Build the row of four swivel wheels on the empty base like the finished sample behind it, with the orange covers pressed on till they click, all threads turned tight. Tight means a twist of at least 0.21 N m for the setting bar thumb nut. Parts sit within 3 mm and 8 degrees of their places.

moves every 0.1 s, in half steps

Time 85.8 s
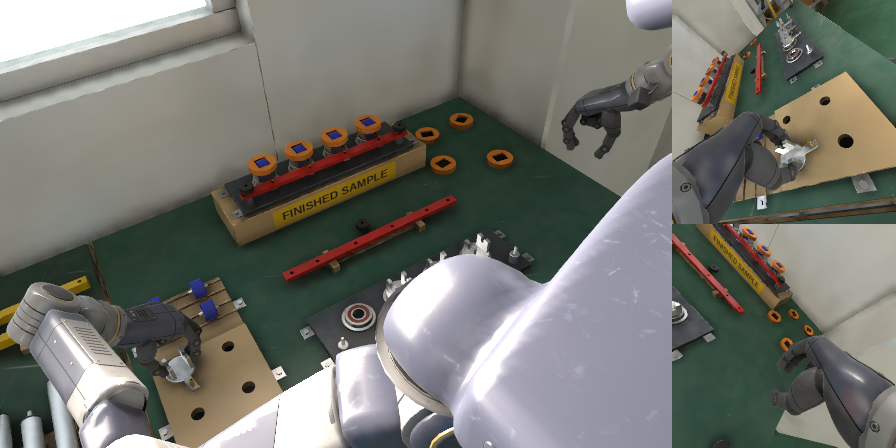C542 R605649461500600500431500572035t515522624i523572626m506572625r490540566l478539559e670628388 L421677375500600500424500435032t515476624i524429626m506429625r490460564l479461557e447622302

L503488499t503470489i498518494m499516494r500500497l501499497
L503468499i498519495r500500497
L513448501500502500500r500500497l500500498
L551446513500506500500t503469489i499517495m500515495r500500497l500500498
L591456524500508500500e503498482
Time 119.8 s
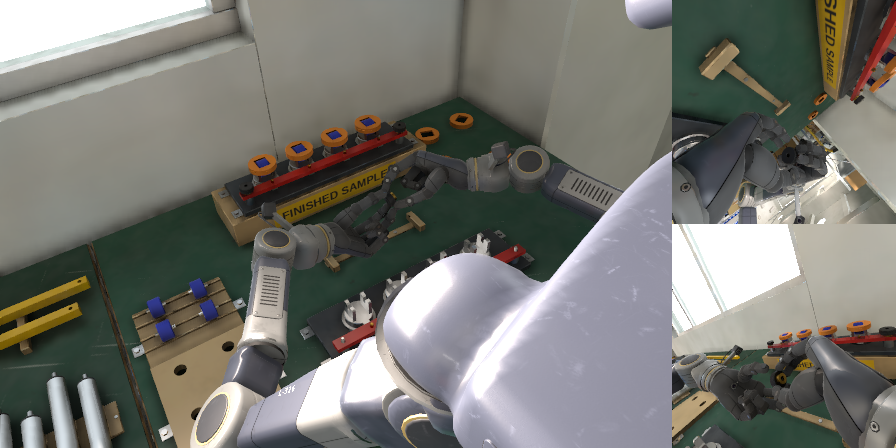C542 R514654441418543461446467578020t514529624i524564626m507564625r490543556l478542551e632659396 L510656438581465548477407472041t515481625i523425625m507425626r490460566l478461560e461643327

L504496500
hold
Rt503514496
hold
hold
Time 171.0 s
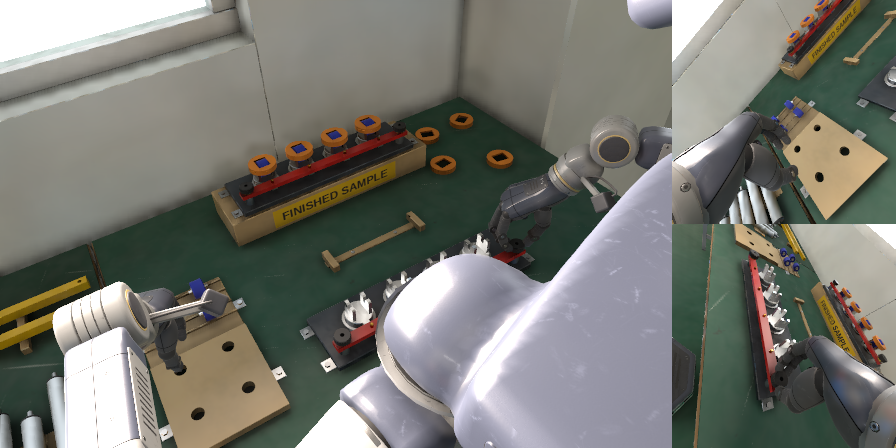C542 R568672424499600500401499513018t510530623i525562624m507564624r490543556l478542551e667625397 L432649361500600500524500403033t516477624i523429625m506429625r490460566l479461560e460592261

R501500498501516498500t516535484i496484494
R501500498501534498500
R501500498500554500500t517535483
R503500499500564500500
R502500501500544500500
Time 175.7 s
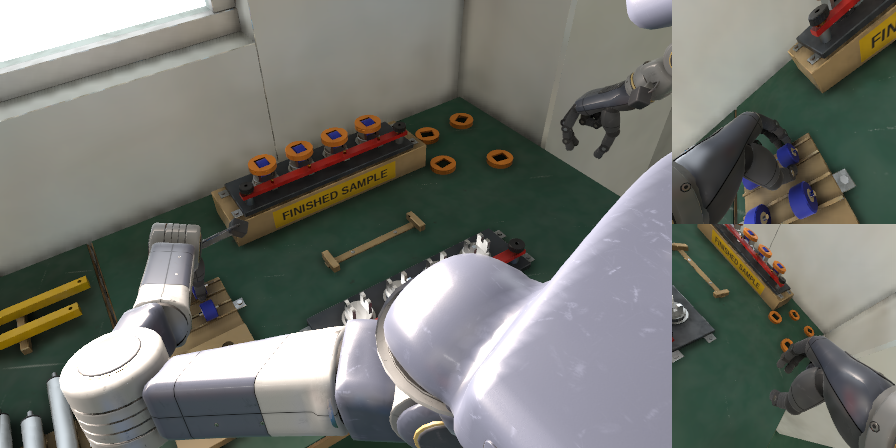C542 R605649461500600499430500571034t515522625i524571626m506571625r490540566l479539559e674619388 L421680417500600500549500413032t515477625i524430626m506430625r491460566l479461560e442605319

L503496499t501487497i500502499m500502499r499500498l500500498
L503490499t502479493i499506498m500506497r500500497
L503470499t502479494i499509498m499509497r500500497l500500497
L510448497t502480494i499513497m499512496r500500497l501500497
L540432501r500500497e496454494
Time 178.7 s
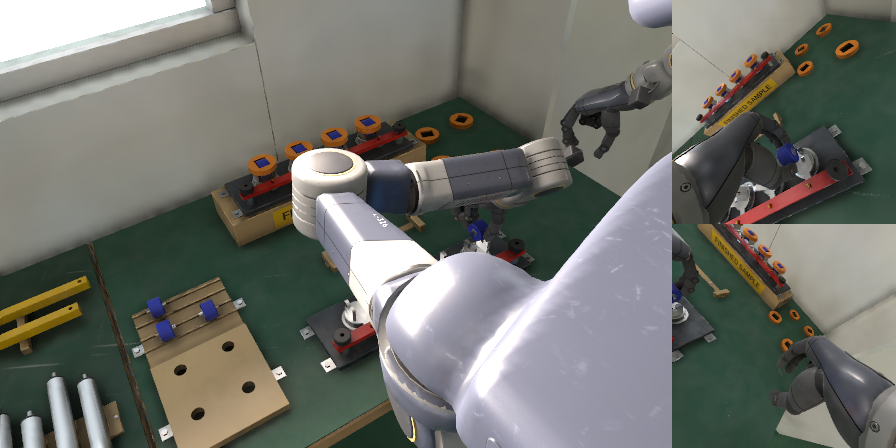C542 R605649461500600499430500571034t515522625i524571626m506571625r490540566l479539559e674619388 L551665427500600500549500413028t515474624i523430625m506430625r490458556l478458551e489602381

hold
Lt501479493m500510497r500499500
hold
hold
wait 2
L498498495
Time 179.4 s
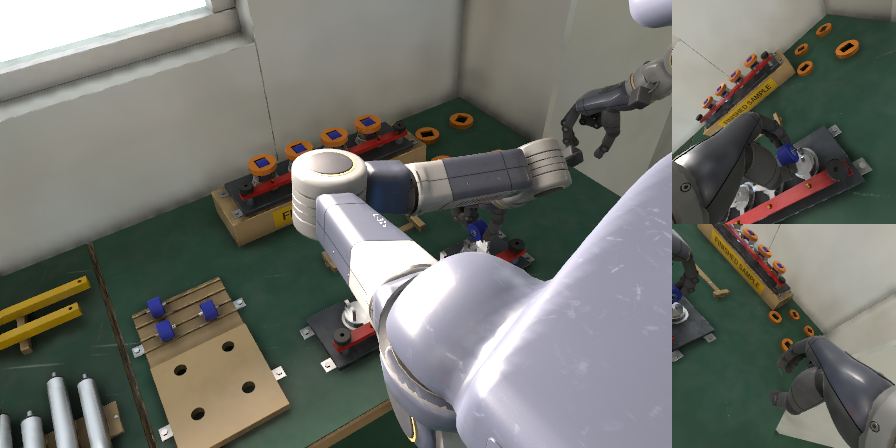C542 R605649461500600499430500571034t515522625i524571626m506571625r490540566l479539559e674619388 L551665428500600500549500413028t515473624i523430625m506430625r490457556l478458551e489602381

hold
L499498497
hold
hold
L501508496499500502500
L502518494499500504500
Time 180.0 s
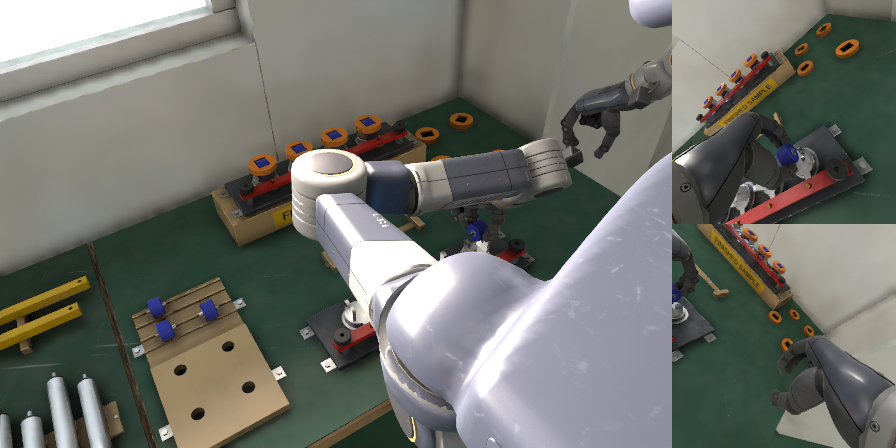C542 R605649461500600499430500571034t515522625i524571626m506571625r490540566l479539559e674619388 L551665427500600499549500413028t515473624i523430625m506430625r490457556l478458551e490602381

L500518496
L499514497
L499516497
L500518496
L499516497
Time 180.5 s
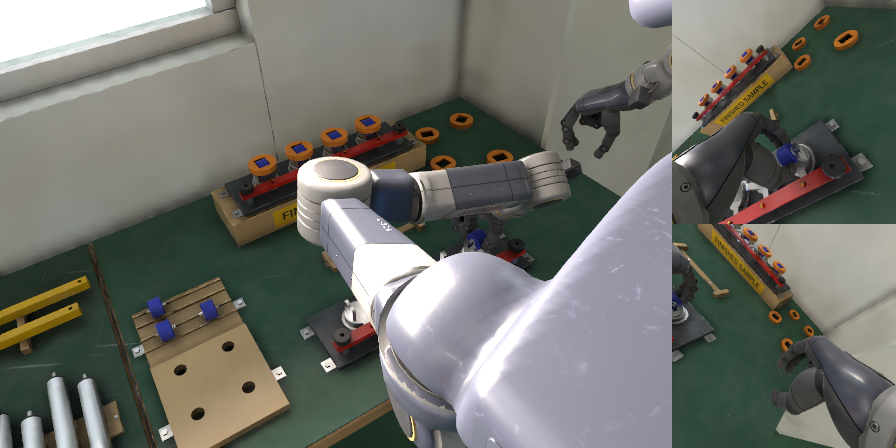C542 R605649461500600499430500571034t515522625i524571626m506571625r490540566l479539559e674619388 L551671427499600499549500413028t515473624i523430625m506430625r490457556l478458551e490605381

L501512498
L501508498
hold
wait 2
Lt501489498i500506499m500505499
Lt500501500i500501500m500501500
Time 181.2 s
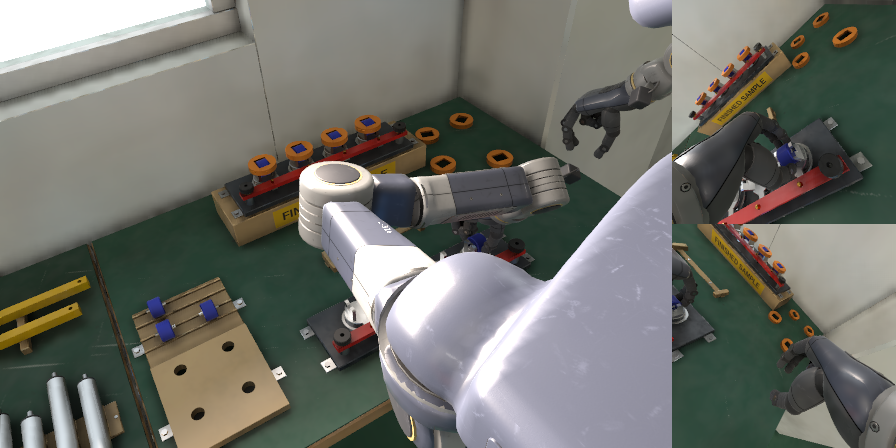C542 R605649461500600499430500571034t515522625i524571626m506571625r490540566l479539559e674619388 L551673427499600499549500413029t515474624i523430625m506430625r490457556l478458551e491606381

Lt500501500i500498500m500499500
L499496497t500502500i500497500m500497500
L497474497t500503500i500496500m500496500e499482502
L489450496t500499500i499500500m500500499e489468500
L454444491t500505500i500497500m500497500r500502503l501502502e456468485
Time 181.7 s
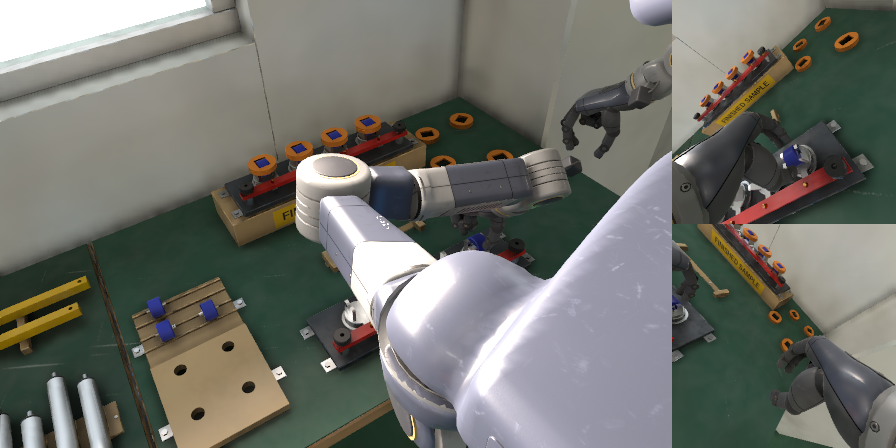C542 R605649461500600499430500571034t515522625i524571626m506571625r490540566l479539559e674619388 L550667427499600499549500413036t514477624i523426626m506426625r490457556l478458551e490603381

L413454486t500505500r500503504l500501503e419474465
L382474483r500502507l501502506e400476447
L370494480l500501504e392488429
L369502480r500500504e398492418
L369502480t501501500r500500502l500500502e407490409
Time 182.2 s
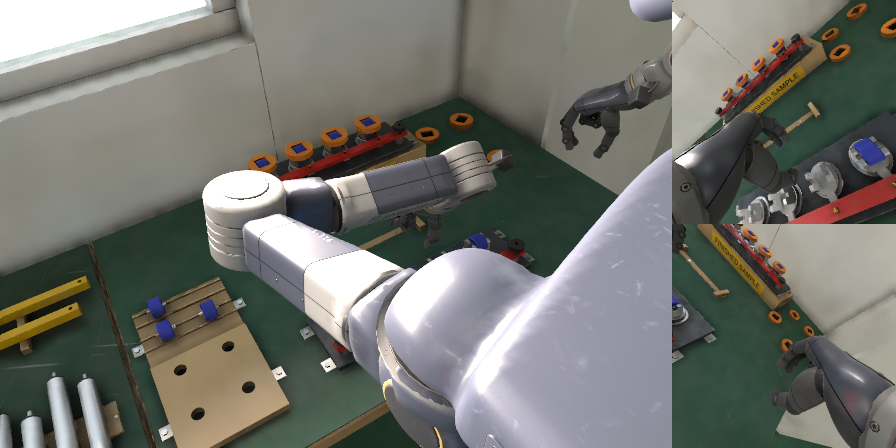C542 R605649461500600499430500571034t515522625i524571626m506571625r490540566l479539559e674619388 L520662423499600499549500413043t514482624i523424626m506424625r490460564l478460557e464597365

L369502480r500500502e418490402
L368500482e428484397
L366502481r500500501l500500501e440488394
L366502481e452488396
L368504482e464492403
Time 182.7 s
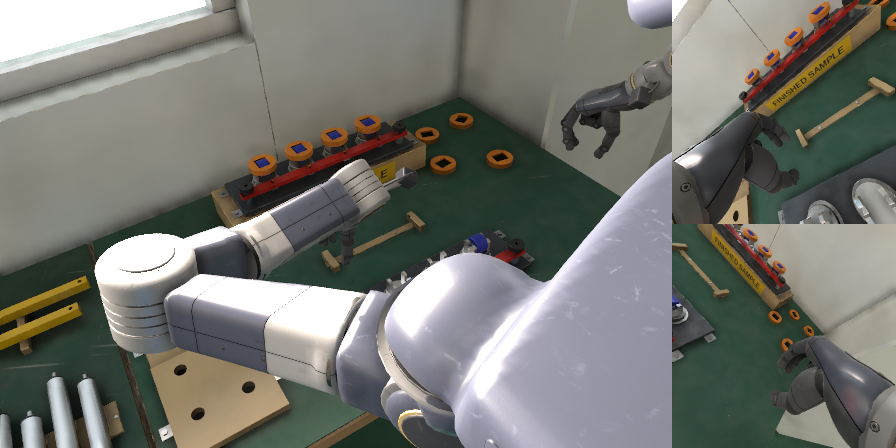C542 R605649461500600499430500571034t515522625i524571626m506571625r490540566l479539559e674619388 L483662418499600499549500413044t515483624i523424626m506424625r490460566l478461559e446594336

L368502482503500499500e475490409
L368502482e483490416
L368502482e491494434
L369502480e494498442
L368500482e497498456
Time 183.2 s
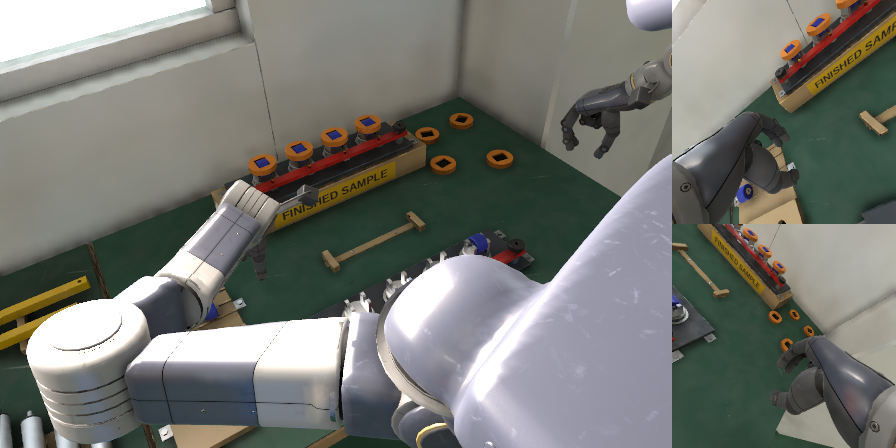C542 R605649461500600499430500571034t515522625i524571626m506571625r490540566l479539559e674619388 L447663413500600500549500413044t515483624i523424626m506424625r490460566l478461559e441592315

L368502482
L370502482
L372502481e498520489
L382502483
L410506485
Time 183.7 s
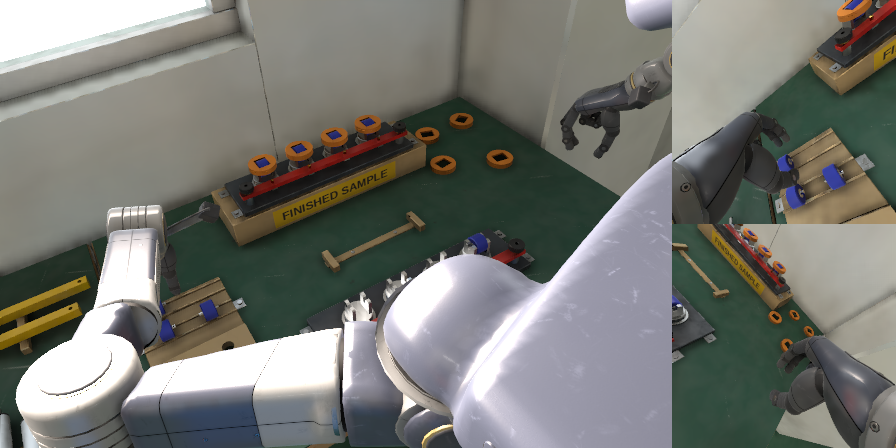C542 R605649461500600500430500571034t515522625i524571626m506571625r490540566l479539559e674619388 L412664408500600500549500413044t515483624i523424626m506424625r490460566l478461559e441597310

L440512488
L470510495
hold
L503500499
hold
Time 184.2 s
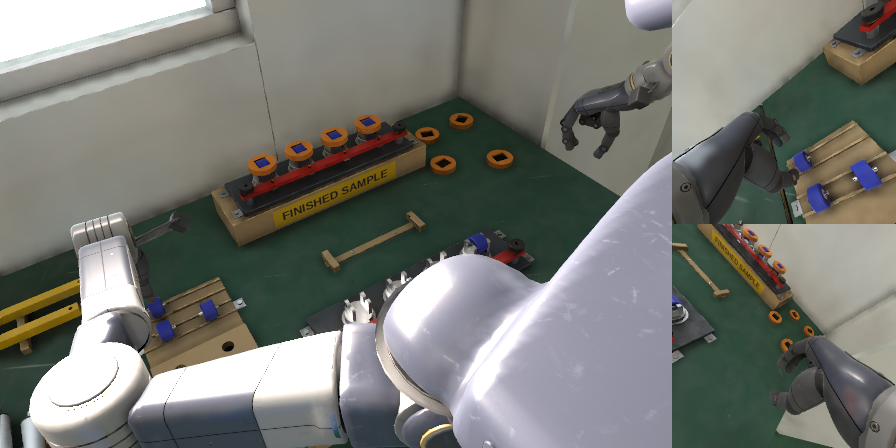C542 R605649461500600499430500571034t515522625i524571626m506571625r490540566l479539559e674619388 L404666407500600500548500413044t515483624i523424626m506424625r490460566l478461559e441601311

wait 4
L503498499
hold
L503500499
hold
hold
L501518498
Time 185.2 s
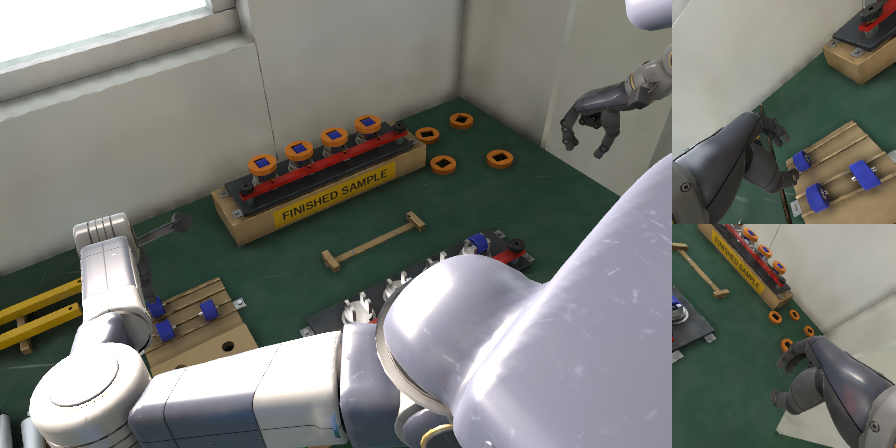C542 R605649461500600499430500571034t515522625i524571626m506571625r490540566l479539559e674619388 L404667407500600500549500413044t515483624i523424626m506424625r490460566l478461559e441601311

L498538499501500498500e501520513
L498550499e503526514
L501550498e503526510
L501540496
L501524498
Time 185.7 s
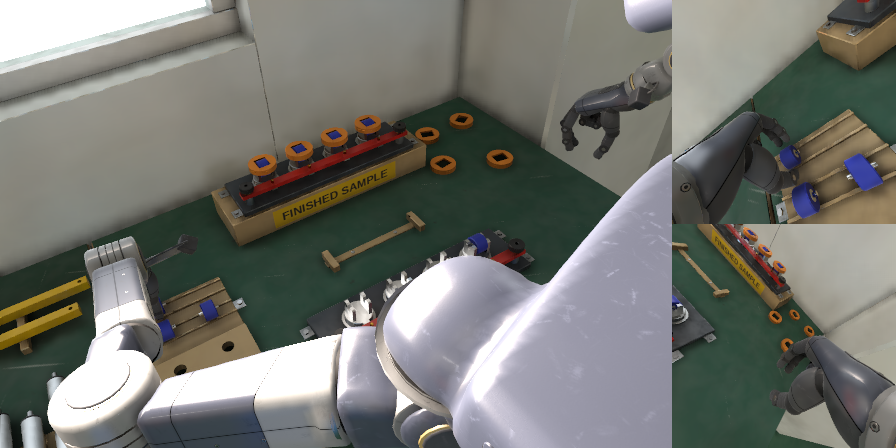C542 R605649461500600499430500571034t515522625i524571626m506571625r490540566l479539559e674620388 L404679407501600500548500413044t515483624i523424626m506424625r490460566l478461559e442607313

L501510498
hold
hold
hold
Lt500492500i500509500m500508500
L501498498500498500500t500498500i500501500m500501500
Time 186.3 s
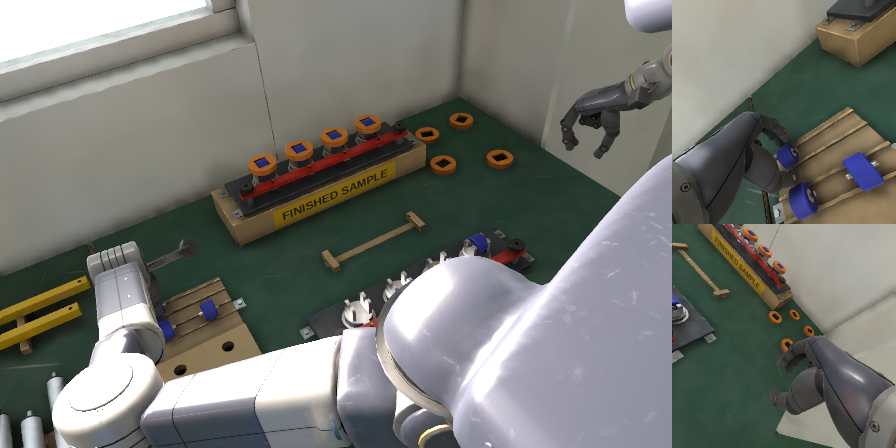C542 R605649461500600499430500571034t515522625i524571626m506571625r490540566l479539559e674620388 L404680407500600500549500413040t515481624i523426626m506426625r490460566l478461559e442608313

Lt500491499i500504499m500504499r500500499l501500499
L503498499500502500500t500496500i500506500m500505500r500500501l501500501
Li500505500m500505500
L501498498500500500500t500499500i501500500m501500500
L501496498t501489498i500502499m500502499r500500498l500500499
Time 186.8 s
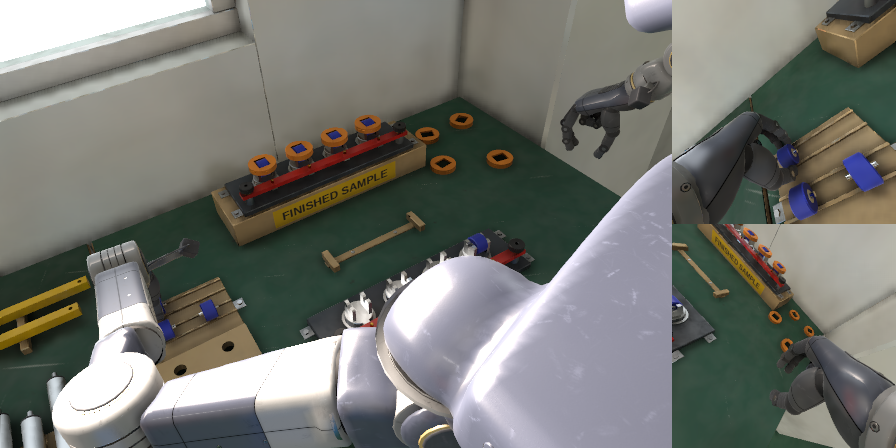C542 R605649461500600499430500571034t515522625i524571626m506571625r490540566l479539559e674620388 L404680407500600500549500413032t515477624i524430626m506430626r490460567l479461560e442608313

L501490498t502481495i499507498m500507497r500500497l500500497
L503470499t502479493i498510497m499510496r500500497
L509448499t501481494i499511497r500500497l501500497
L540432501t501479494i499513497m500512496r500500497e495452485
L574428503r500500497l501499498e496438483
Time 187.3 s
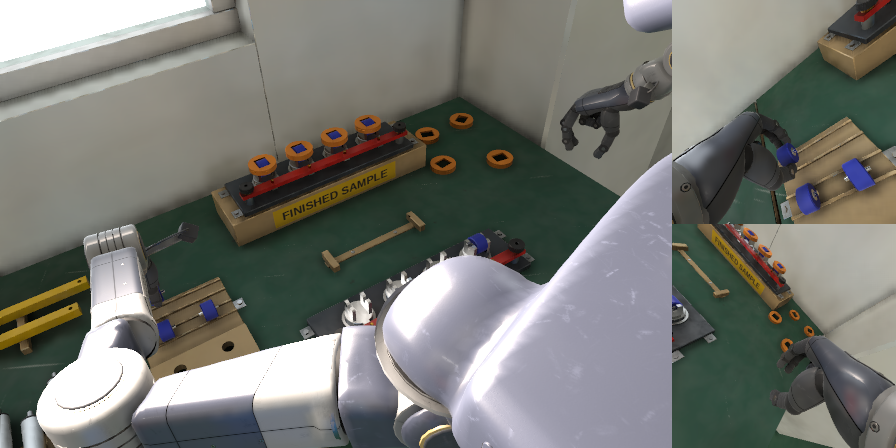C542 R605649461500600499430500571034t515522625i524571626m506571625r490540566l479539559e674619388 L407670408500600500549500413029t515474624i524431625m506430625r490460562l479460556e441601311

L606452504t502479494r500500497l500500498e499444487
L624482507e500464500
L629496509i498511497m499510497r500500497l500500498e500480511
L631496510e500486522
L632496508e502492535
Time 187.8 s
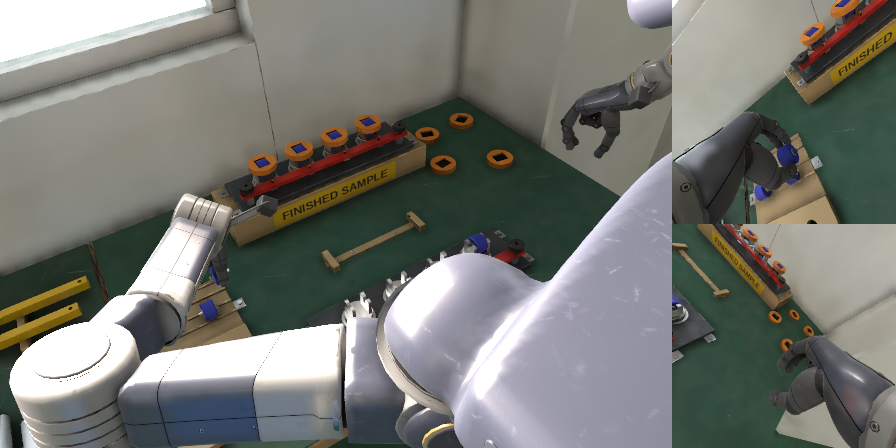C542 R605649461500600499430500571034t515522625i524571626m506571625r490540566l479539559e674619388 L440663410500600500548500413028t515474624i523431625m506431625r491460558l479460553e441591311

L632496508i499511497r499499499l500499499e501500541
L630494507e503506553
L630496507e508512567
L630498507r500499499l500499499e514514580
L630496507e523512592
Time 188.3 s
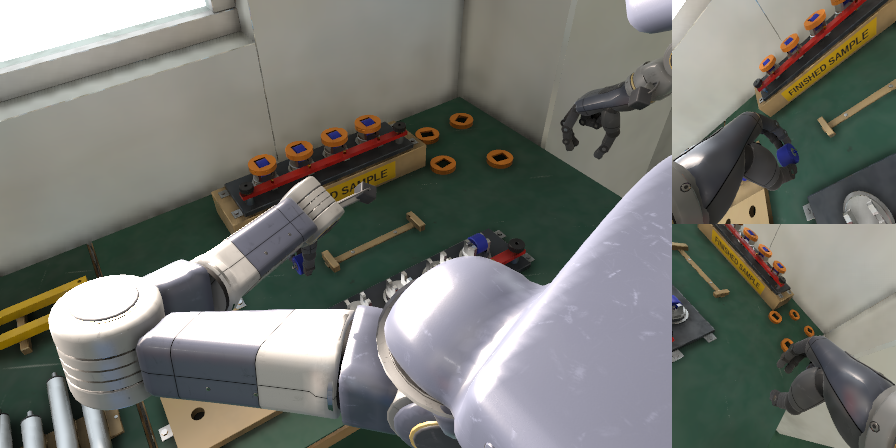C542 R605649461500600499430500571034t515522625i524571626m506571625r490540566l479539559e674620388 L476663413500600500549500413028t515474624i523431625m506431625r490459557l478459552e443593327

L630494507e529512597
L630498507t503478493r500498499e541514606
L628496506e552514605
L628494508e568516607
L624496507e578512603
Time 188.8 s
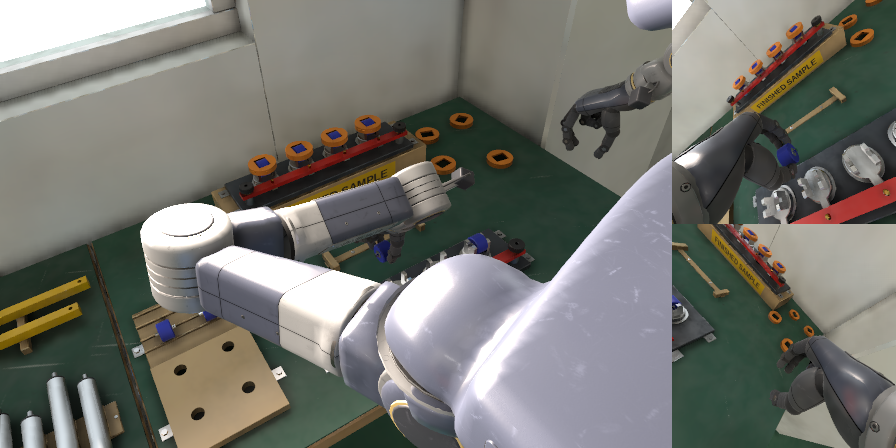C542 R605649461500600499430500571034t515522625i524571626m506571625r490540566l479539559e674619388 L511662416500600500549500413028t516474624i523431625m506431625r490457556l478458551e455597355

L616498506
L589502502
L560508499
L529512498
L507512498
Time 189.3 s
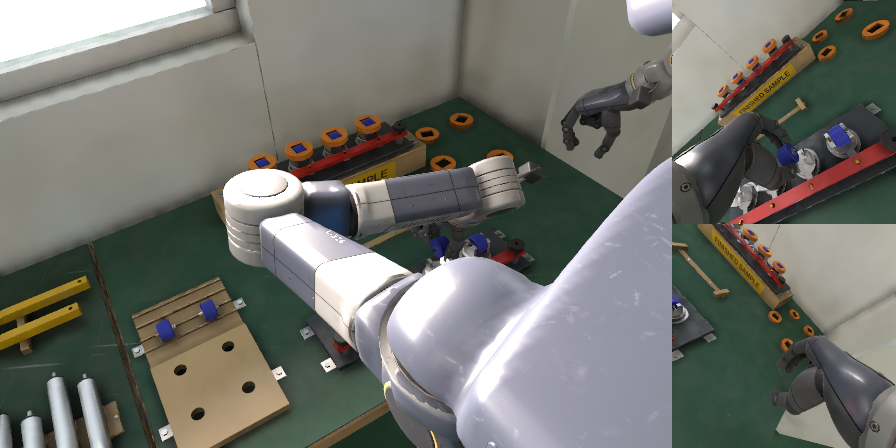C542 R605649461500600499430500571034t515522625i524571626m506571625r490540566l479539559e674620388 L532663417500600500549500413028t516474624i523431625m506431625r490457556l478458551e471601371

L498508499
L499504497
L499502497
hold
hold
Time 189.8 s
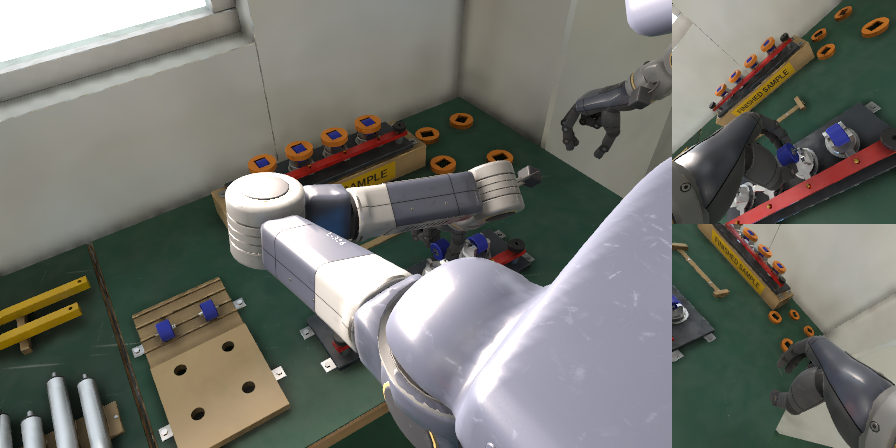C542 R605649461500600499430500571034t515522625i524571626m506571625r490540566l479539559e674620388 L532665417500600500549500413028t516474624i523431625m506431625r490457556l478458551e471602371

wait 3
L497498497
Lt501478493
hold
hold
L500508496499502502500
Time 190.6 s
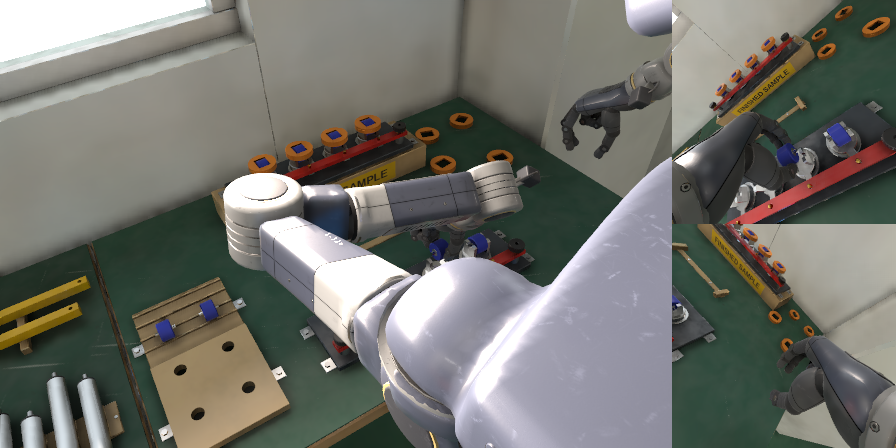C542 R605649461500600499430500571034t515522625i524571626m506571625r490540566l479539559e674620388 L532665417500600500549500413028t515474624i523431625m506431625r490457556l478458551e470602370

L500520494499502504500
L500528494
L500530496
L499524497
L499514497
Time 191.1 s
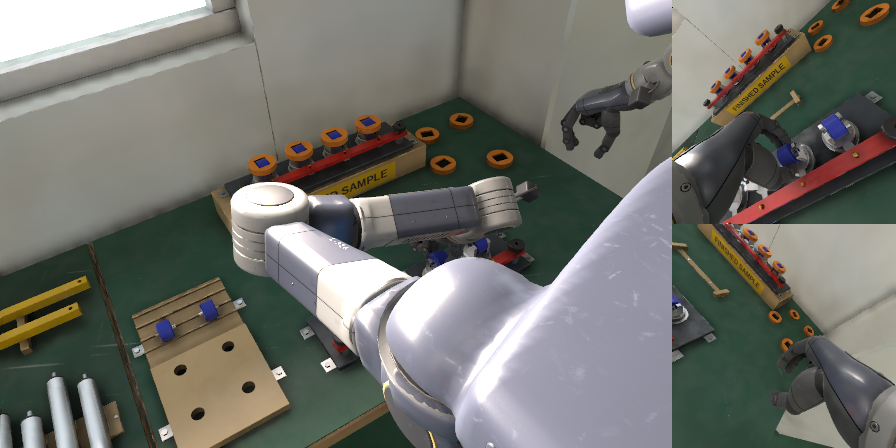C542 R605649461500600499430500571034t515522625i524571626m506571625r490540566l479539559e674620388 L532672417499600499548500412028t515474624i523431625m506431625r490457556l478458551e471605371

L499506497
L499502497
hold
hold
Lt501489498i499506499m500506499
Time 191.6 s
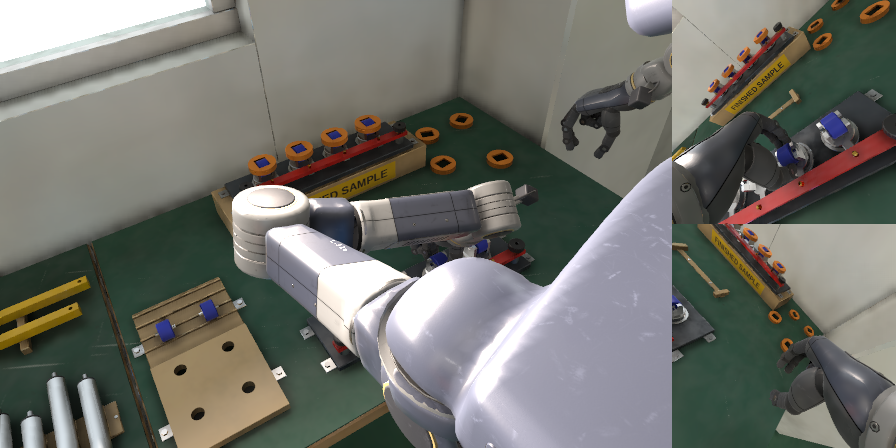C542 R605649461500600499430500571034t515522625i524571626m506571625r490540566l479539559e674620388 L532673417499600499548500412028t515474624i523431625m506431625r490457556l478458551e472606371

Lt501500500i500501500m500501500
Lt500501500i500499500m500499500
L499496497t500502500i500497500m500497500
L500474496t500503500i500496500m500496500e499480502
L491450496t500499500i500500499m500500499
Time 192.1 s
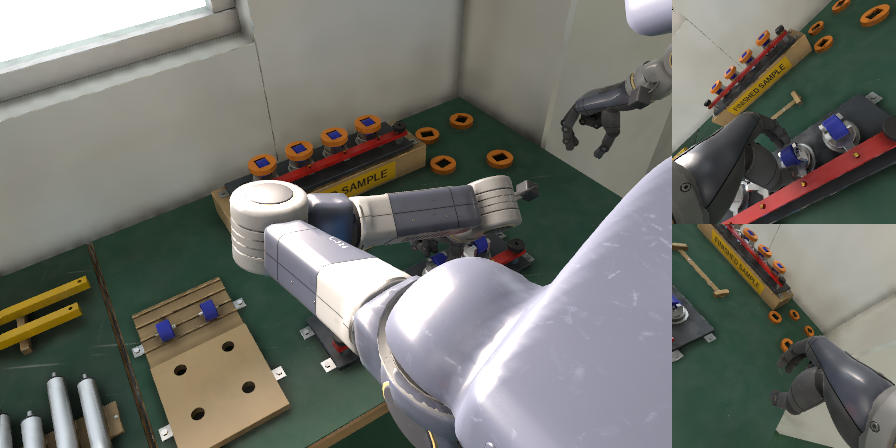C542 R605649461500600499430500571034t515522625i524571626m506571625r490540566l479539559e674620388 L532669417499600499548500412036t515478624i523427625m506427626r490457556l478458551e471604371

L454444491t500505500i500497500m500497500r500501502l500501501
L413454486i500497500m500497500r500502506l500501503e427468438
L384476484r500501504l500501504e412474411
L370496482t500502500l501503504e414482394
L368504482i500499500r500502504l501501505e426486386
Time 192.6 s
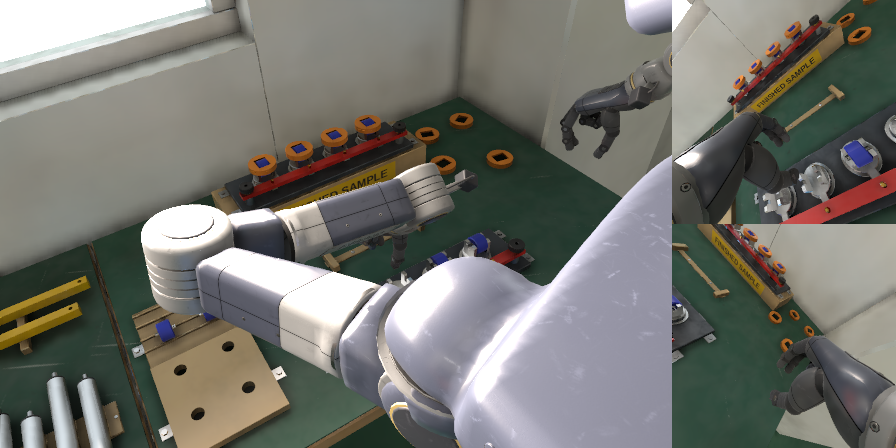C542 R605649461500600499430500571034t515522625i524571626m506571625r490540566l479539559e674620388 L504662413499600499548500412043t515482624i524424625m506424625r490459561l478461556e453597352

L370504482l501501504e438488382
L370502482e453488383
L368504482r500500502e467486391
L365504483501498498500l500500501e477484397
L365504483e487490410
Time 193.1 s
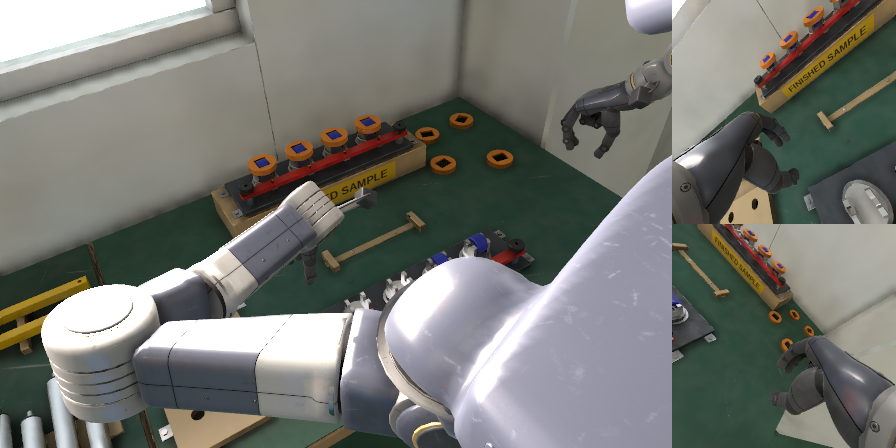C542 R605649461500600499430500571034t515522625i524571626m506571625r490540566l479539559e674620388 L468663409500600499548499412043t515482624i524424625m506424625r490460565l479461559e442593321

L368504482r500499501e494490425
L370504482e498492437
L373502484e501496453
L382502485e501502468
L409506487e501504481
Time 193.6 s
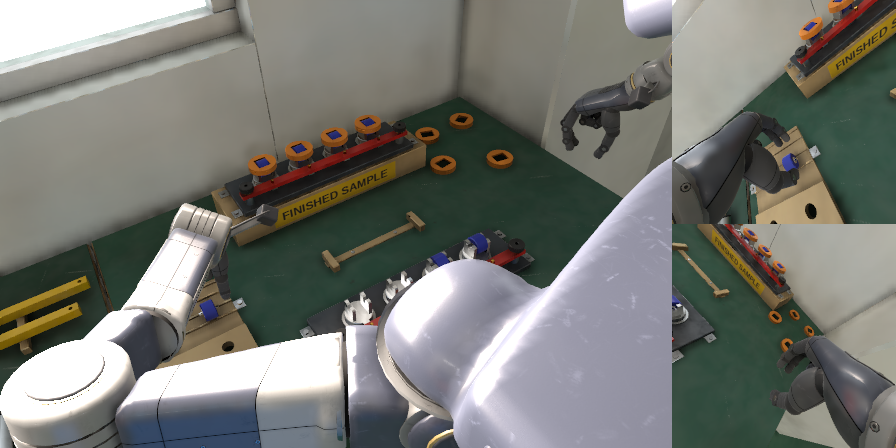C542 R605649461500600499430500571034t515522625i524571626m506571625r490540566l479539559e674620388 L434664404500600499549499413043t515482624i524424625m506424625r490460566l479461560e442592306

L440512490502500501500e500514489
L470510495e500512496
L493506497e500502500
Le500498506
hold
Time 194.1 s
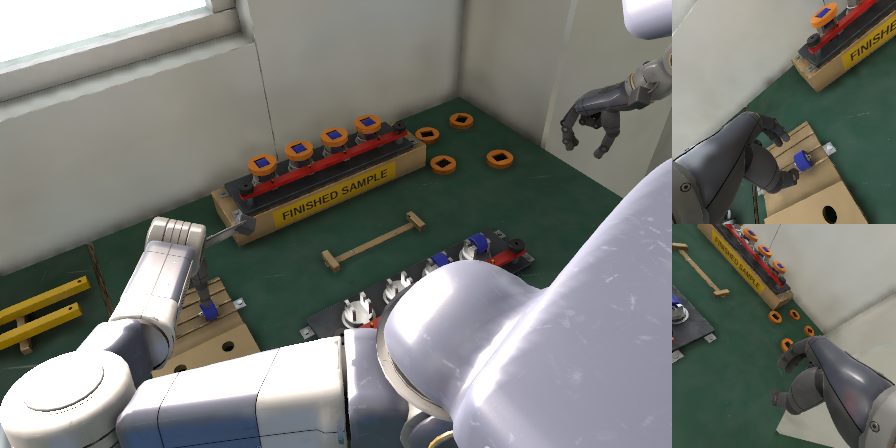C542 R605649461500600499430500571034t515522625i524571626m506571625r490540566l479539559e674620388 L428666403500600500548500413043t515482624i524424625m506424625r490460566l479461560e442593304

hold
L501500498
hold
hold
hold
L503498499
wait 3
